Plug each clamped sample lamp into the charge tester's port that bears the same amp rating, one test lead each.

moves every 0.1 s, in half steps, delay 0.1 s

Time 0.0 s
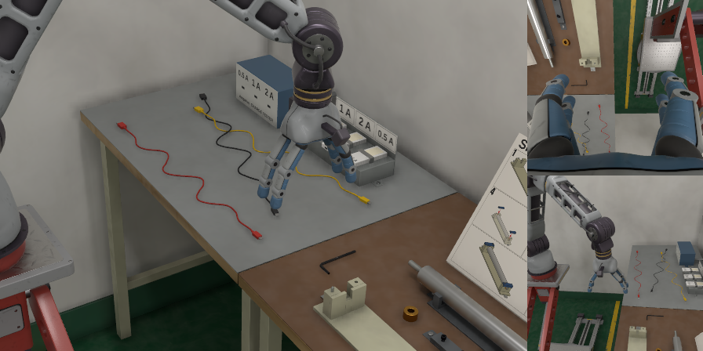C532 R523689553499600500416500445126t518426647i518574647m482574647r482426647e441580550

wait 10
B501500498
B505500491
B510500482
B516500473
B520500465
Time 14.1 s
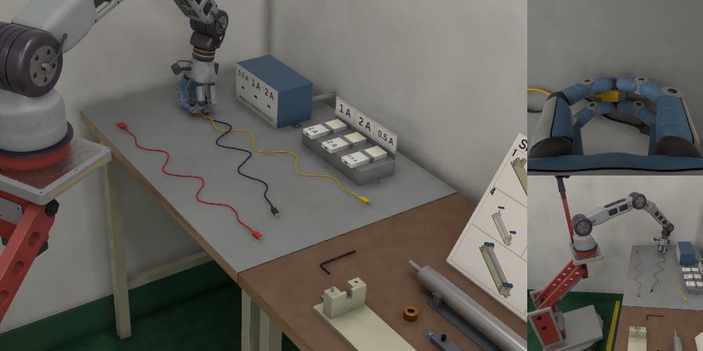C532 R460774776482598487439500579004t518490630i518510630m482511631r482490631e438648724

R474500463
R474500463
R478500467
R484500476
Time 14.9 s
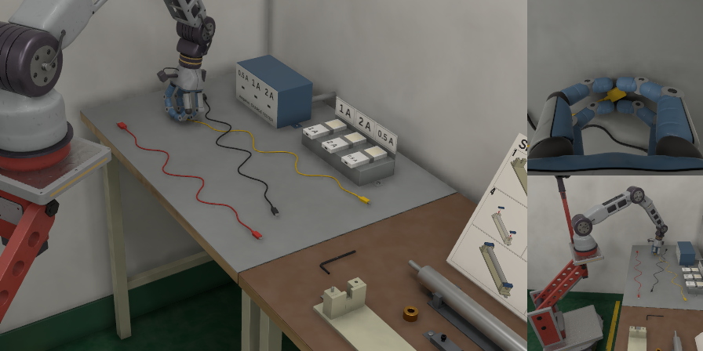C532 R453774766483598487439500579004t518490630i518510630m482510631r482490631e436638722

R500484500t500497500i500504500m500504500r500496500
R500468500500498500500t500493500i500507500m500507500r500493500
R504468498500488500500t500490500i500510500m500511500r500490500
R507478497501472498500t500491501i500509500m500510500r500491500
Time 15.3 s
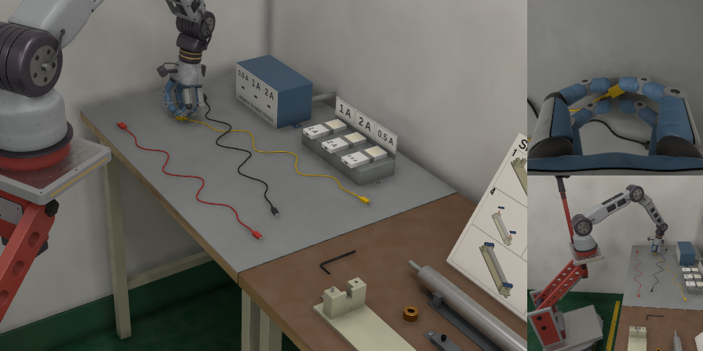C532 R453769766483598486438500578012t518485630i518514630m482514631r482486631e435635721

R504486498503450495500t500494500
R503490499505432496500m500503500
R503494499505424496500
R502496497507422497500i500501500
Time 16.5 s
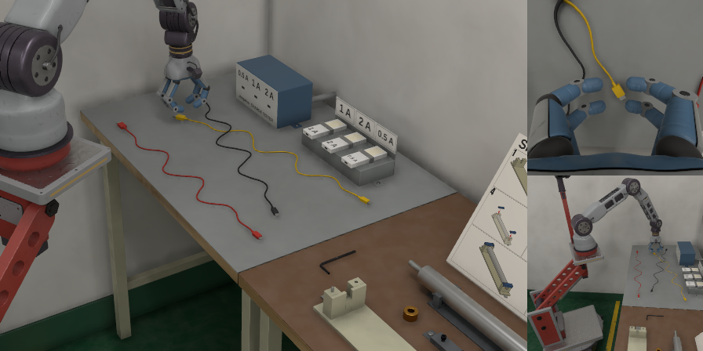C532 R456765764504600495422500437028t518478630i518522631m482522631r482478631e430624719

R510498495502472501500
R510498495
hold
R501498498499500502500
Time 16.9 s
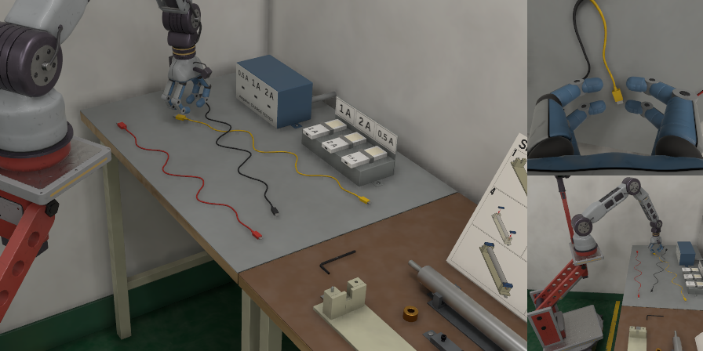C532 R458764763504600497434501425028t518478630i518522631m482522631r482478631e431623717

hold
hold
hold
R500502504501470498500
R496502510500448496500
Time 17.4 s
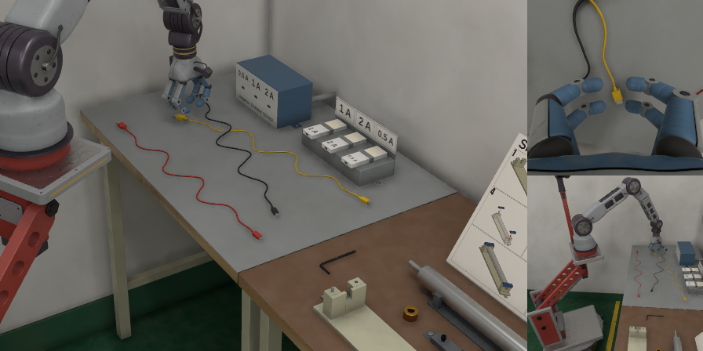C532 R458764763503600497435500424028t518478630i518522631m482522631r482478631e432623717

R496500507498462496500
hold
hold
hold
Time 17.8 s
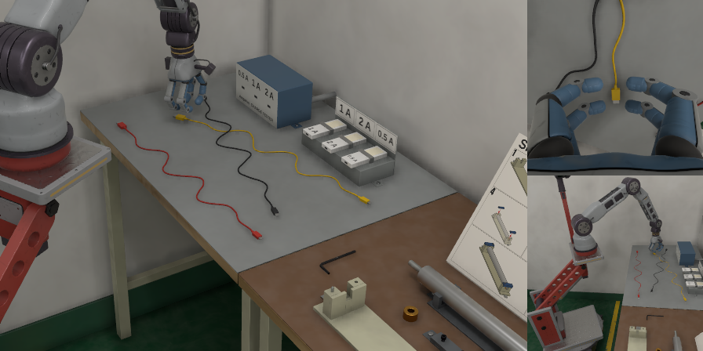C532 R458764764506600497456500410028t518478630i518522631m482522631r482478631e430623718

R502518501501496498500
R503536502499494497500
R503544502499494497500
R502540501501494498500
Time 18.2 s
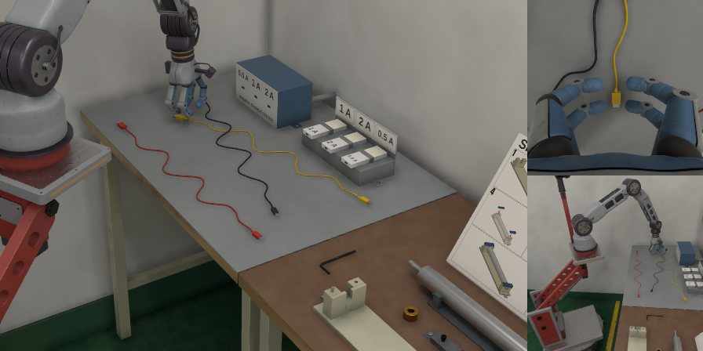C532 R458768764507600497458501409028t518478630i518522631m482522631r482478631e431626719

R500532500
R500520500
R500508500
hold
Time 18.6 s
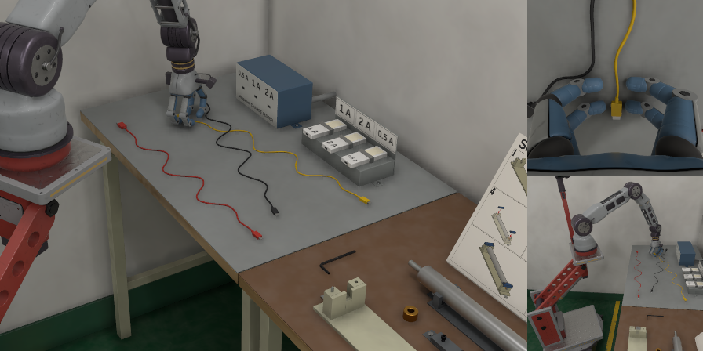C532 R458775764508600498461501408028t518478630i518522631m482521630r482478630e432631721

hold
hold
Rm500501502r500499501
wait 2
R497504501t500504500i500497500m500498501r500503501
Rt500505500i500495500m500496501r500504501
R497502501t500505500r500504501
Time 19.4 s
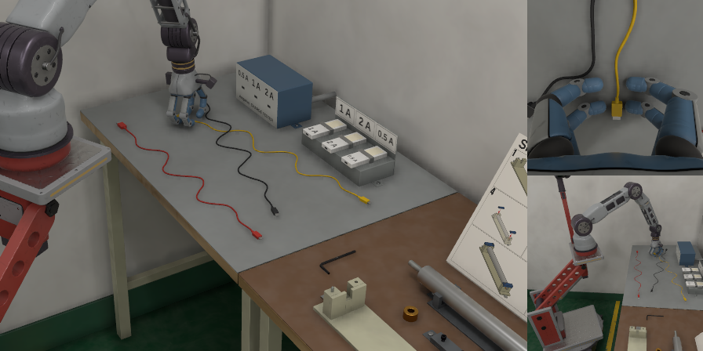C532 R458775764507600498461501408027t518478630i518522631m482522630r482479630e432631721

Rt500503500i500495500m500496501r500505500
Rt500503500i500495500m500496501r500505500
Ri500495500m500496501r500505500
Rt500503500i500495500m500496501r500505500
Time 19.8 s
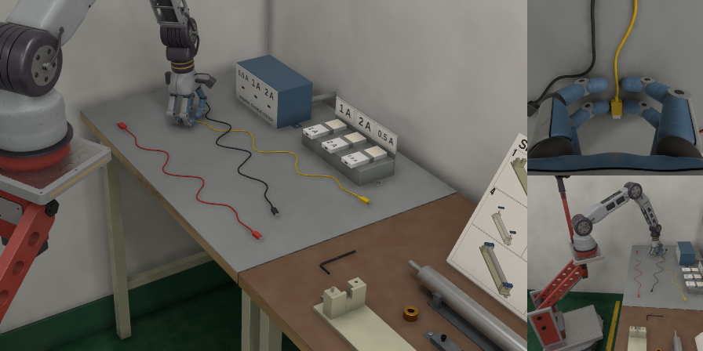C532 R458775765508600498461501408016t518483630i518516631m482517630r482484630e432631721

Rt500503500i500495500m500500501r500500501
R500504500t500504500i500495500r500499500
Rt500504500i500495500m500501500
Rt500504500i500495500
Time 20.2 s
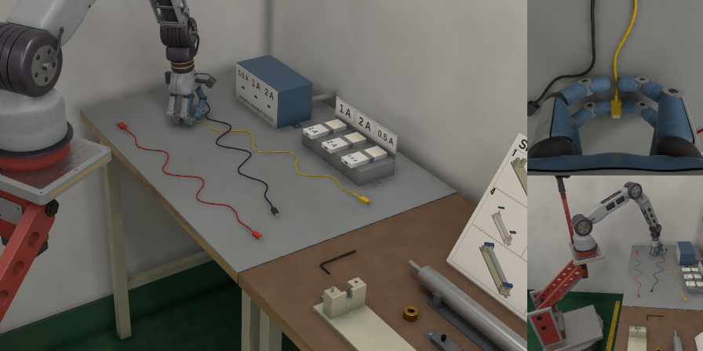C532 R458775765508600498461501408007t518487631i518510631m482516630r482486631e432631721

Rt500504500i500495500
Rt500504500i500495500
Rt500504500i500495500
Rt500504500i500495500
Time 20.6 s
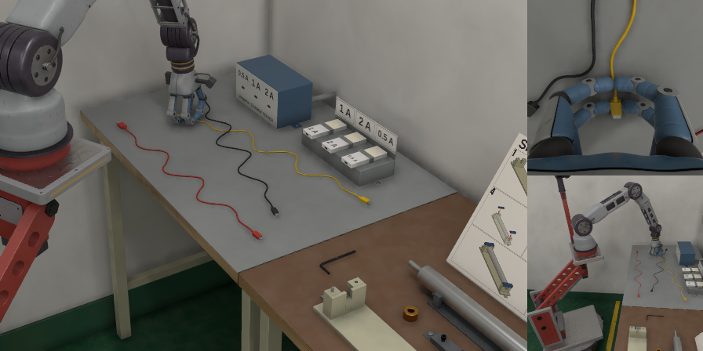C532 R458775765508600498461501408000t518492631i518505631m482516630r482486630e432631721

Rt500505499i500495499
Rt500504496i500492494m500494498r500506497
Rt500511491i500481485m500483491r500518490
Rt500518485i500472475m500474483r500526482
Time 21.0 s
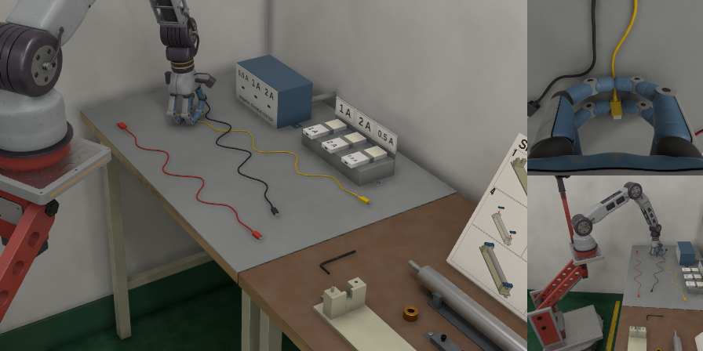C532 R458775765508600498461501408000t518493632i518505633m482516630r482486630e431631721

Rt500520484i500471473m500474481r500527480
R498496499i500471474
R498490499
R498478499i500473476m500473481
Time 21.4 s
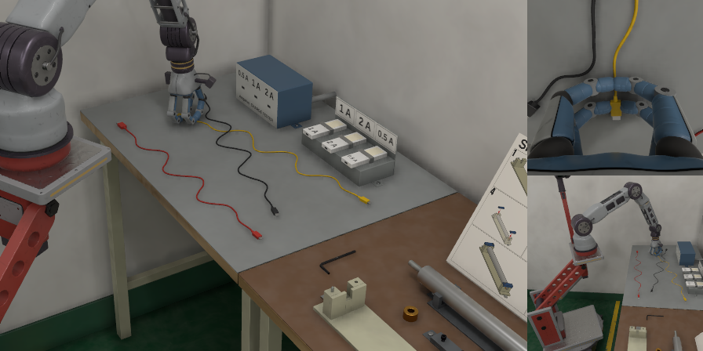C532 R458774765508600498461501408000t519495630i518502630m482514629r482487629e431631721

R500470500
R500466500
R500472500
R499482502
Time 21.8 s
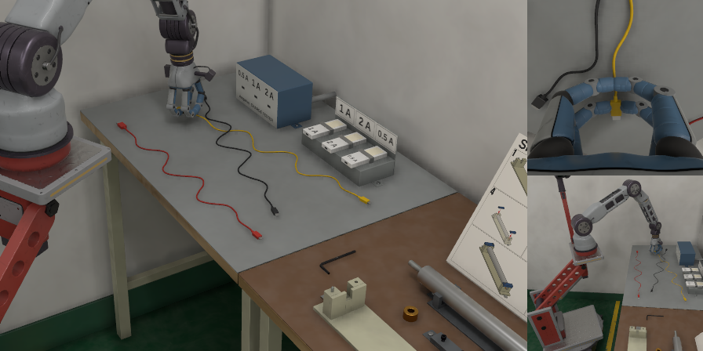C532 R458769764508600498461501408000t519494630i518503630m482514629r482487629e431626719

R500496500498500499500
R500500500
hold
hold
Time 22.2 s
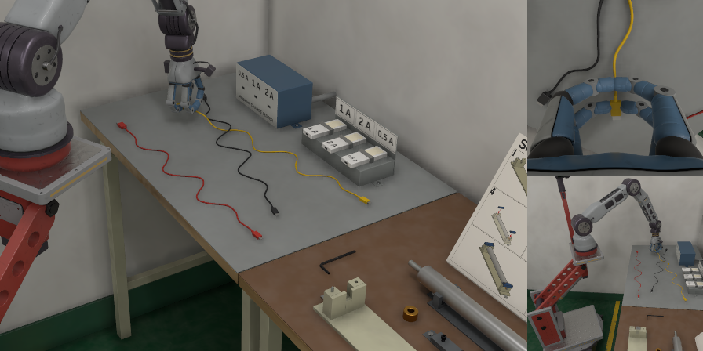C532 R458767765508600497461501408000t519494630i518503630m482514629r482487629e430625719

hold
R515492491501518506500
R528486482501540506500
R533482478502552501500
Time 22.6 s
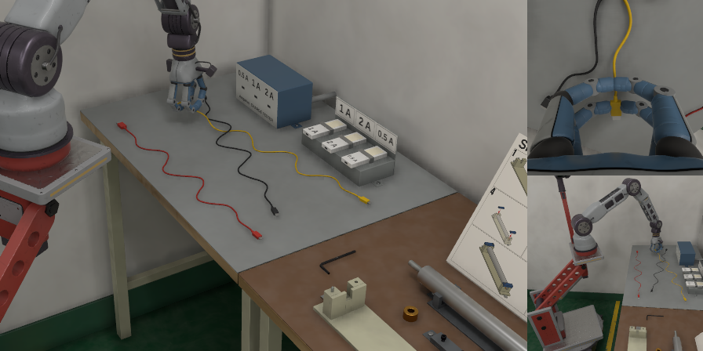C532 R460765763506600497452501412000t519494630i518503630m482514629r482487629e431624718

R528484477501558498500
R529486476500562500500
R528490477500562500500
R527492479498562499500
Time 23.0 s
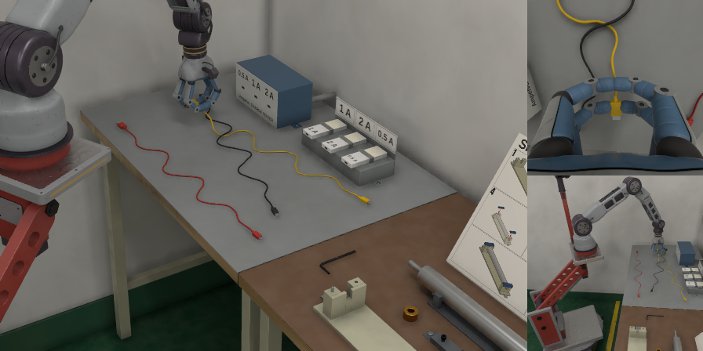C532 R466762758505600495419501442000t519494630i518503630m482514629r482487629e435622714

R526494481498562499500
R525496483500562500500t500516486i500475478m500475483r500526482
R526496481500562500500t500512490i500480484m500480488r500521487
R526496481500562500500t500508493i500485489m500485492r500516492
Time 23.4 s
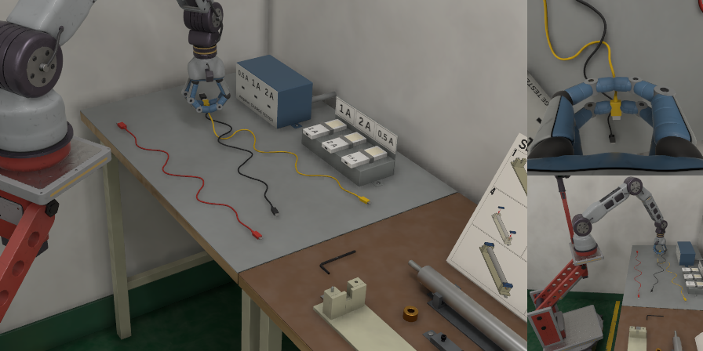C532 R472761754502600493401501486000t519494630i518503630m482514629r482487630e439621712

R526498481500562500500t500504496i500492494m500491496r500510496
R526500481498562499500t500499499i500499498m500497499r500503499
R526500481497562501500t500499499i500500499m500498499
R528500482499562502500i500500499
